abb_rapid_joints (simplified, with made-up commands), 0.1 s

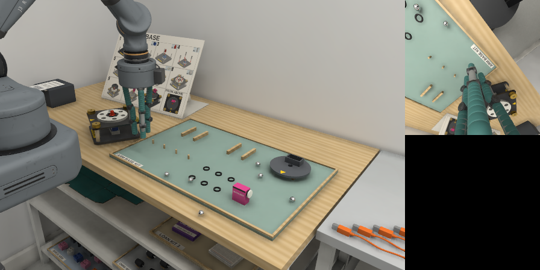R joints -84 98 33 110 -11 43 66, 422 68 894, 0 0 -100, -100 3 0, 27. Torso joints 755. Camera -171 -648 1319, 69 58 -43, 64 -77 1
MoveAbsJ [-83.9,98.4,33.1,109.9,-10.9,42.7,66.2], v10, fine, tool0;
g_MoveTo 26.7;
Set_torso [755.1];

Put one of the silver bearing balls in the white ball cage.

MoveAbsJ [-80.5,103.0,34.2,112.0,-10.7,38.9,57.7], v300, fine, tool0;
g_MoveTo 24.3;
